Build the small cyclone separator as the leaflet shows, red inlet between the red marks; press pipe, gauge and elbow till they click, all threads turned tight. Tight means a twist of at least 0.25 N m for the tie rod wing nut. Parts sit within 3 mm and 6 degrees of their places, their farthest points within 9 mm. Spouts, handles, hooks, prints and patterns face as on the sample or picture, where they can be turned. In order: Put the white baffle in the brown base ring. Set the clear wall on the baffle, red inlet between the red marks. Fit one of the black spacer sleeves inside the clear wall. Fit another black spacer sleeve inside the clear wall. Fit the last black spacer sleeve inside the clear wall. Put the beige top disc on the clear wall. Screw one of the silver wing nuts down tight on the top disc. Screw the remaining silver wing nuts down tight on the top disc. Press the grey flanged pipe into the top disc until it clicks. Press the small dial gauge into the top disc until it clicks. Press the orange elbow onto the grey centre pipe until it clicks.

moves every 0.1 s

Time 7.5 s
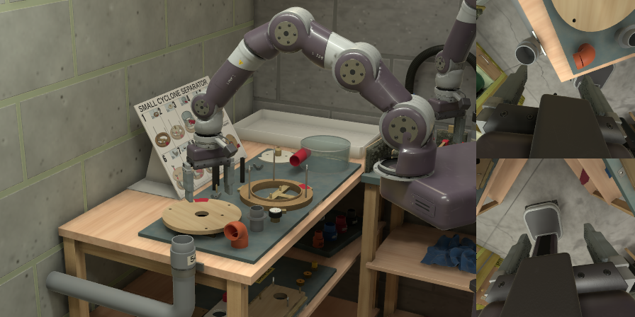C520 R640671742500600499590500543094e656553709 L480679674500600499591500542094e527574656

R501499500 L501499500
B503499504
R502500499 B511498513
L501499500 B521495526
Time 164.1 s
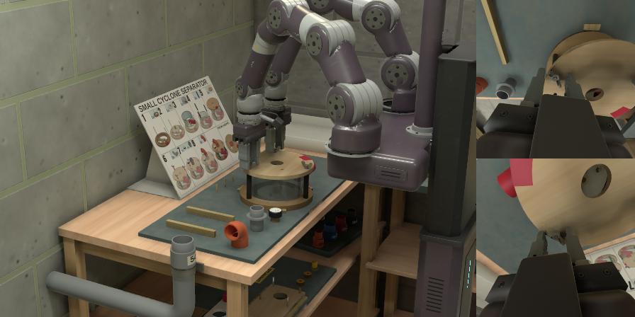C520 R528690790500600500429500430019e560572775 L507690754500600500563500578022e530576720

R501499499500500501466 L501499499500500500463
hold
R501499499500500500500
hold
R501499499500503500500 L501499499500503500500
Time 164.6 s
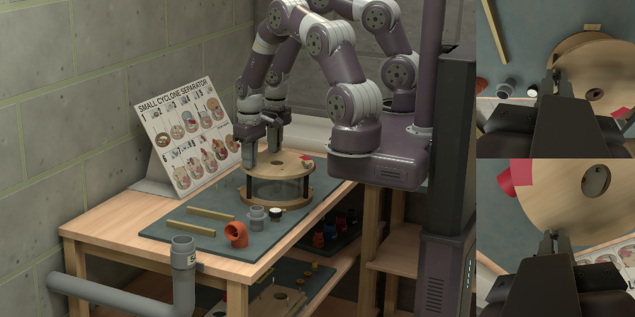C520 R528690790500600500429500430012e560572775 L507690754500600500563500578012e531576720

R501499499500516500500 L501499499500516500500
R501499499500530500500 L500499499500530500500
R501499499500534500500 L501499499500534500500
R501499499500532500500 L501499499500532500500
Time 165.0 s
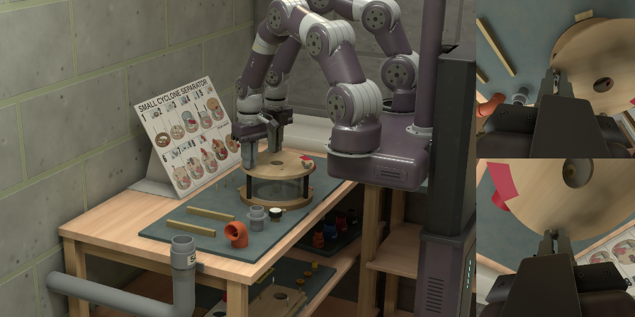C520 R528690790500600500411500454012e560572775 L507690754500600500583500556012e531576720

R500499499500530500500 L501499499500531500500
R500499499500528500500 L501499499501529500500
R500499499500518500500 L501499499501518500500
L501499499500507500500
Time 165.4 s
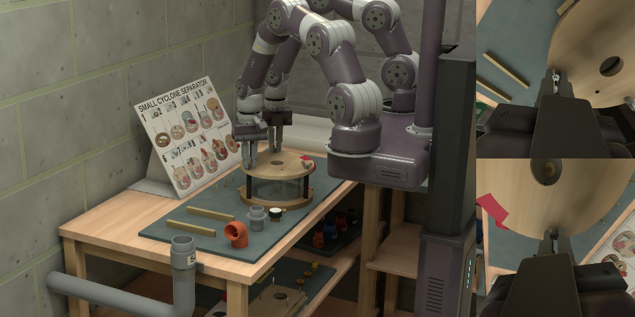C520 R528690790500600500400500495012e560572775 L507690754499600500599501516012e531576720

hold
hold
R500499500500514501500
R500499500500525501500
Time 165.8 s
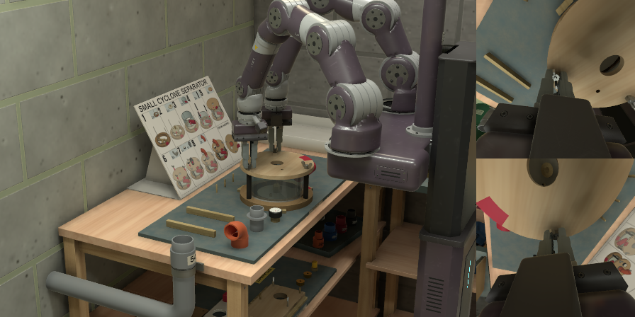C520 R528690790500600500400500499012e560572775 L507690754499600500599501515012e531576720

R500499500500519500500
hold
hold
hold
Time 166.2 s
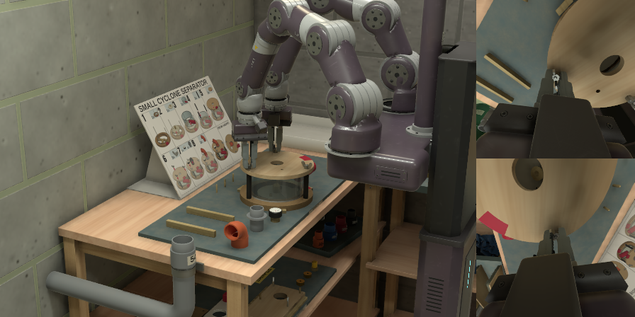C520 R528690790500600500402500520012e560572775 L507690754499600500599501515012e531576720

R500499499500501501518 L501499499500500499518
hold
L501499499
hold
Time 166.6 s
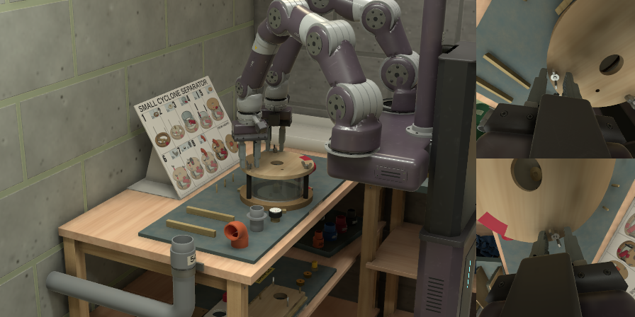C520 R528690790500600500402500521030e560572775 L507690754500600499599500515030e530576720

R501495499 L501496498
R501488500 L501491497
R505479503500504500500 L502487488
R511471509500510500500 L503486474500498500500
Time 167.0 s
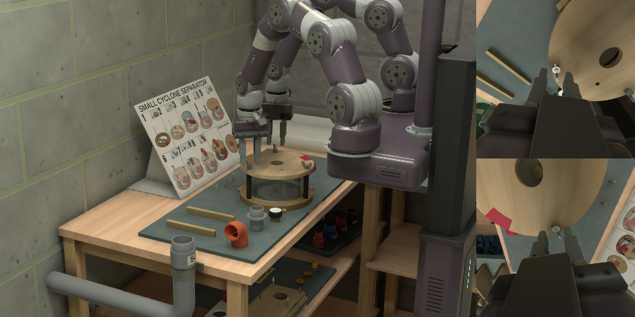C520 R529684792500600500403500525030e563568774 L507686751500600500599500515030e531573718

R520471519500518500500 L504490462500497500530
R530479530500527499500 L505496454500497500500
R536488537500533499500 L506504451500496500500
R539492540500535499500 L505511452500496500500
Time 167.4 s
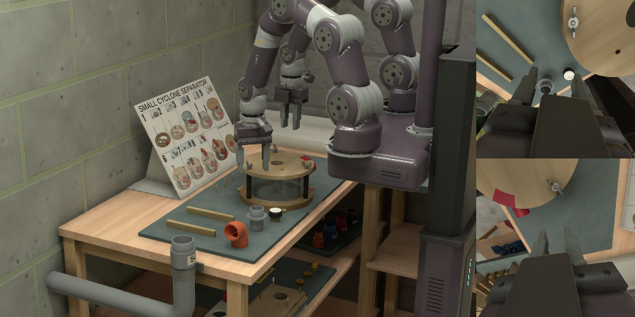C520 R542676805499600500421500562030e573562778 L509686731500600501598500520060e531567708

R539492541501535499500 L505516454499496500500
R539492540501535499500 L505519456499497500500
R539492539501535499500 L505520461499497500500
R538492539500535499500 L503520469
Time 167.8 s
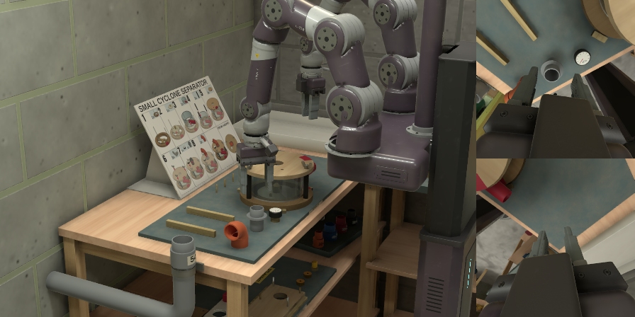C520 R559673822500600500463500593030e583560786 L510694714501600500597499525060e526569702

R535493535500531499500 L502517480500499501500
R529494529501526499500 L502513489500499501500
R522496522501520499500 L501507495
R515497514501513499500 L500502498
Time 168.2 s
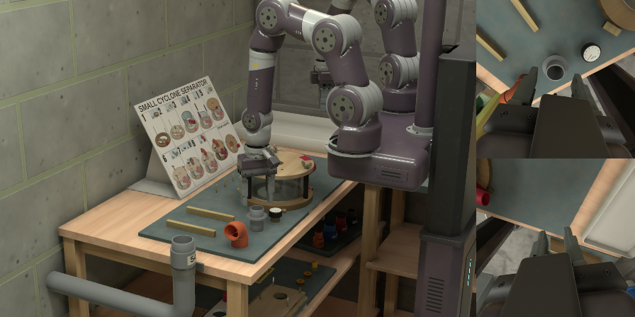C520 R570671833500600499497501600030e590560792 L511699710500600500597500526060e523573701

R508498507501507499500
hold
R501499500
hold
R501499499
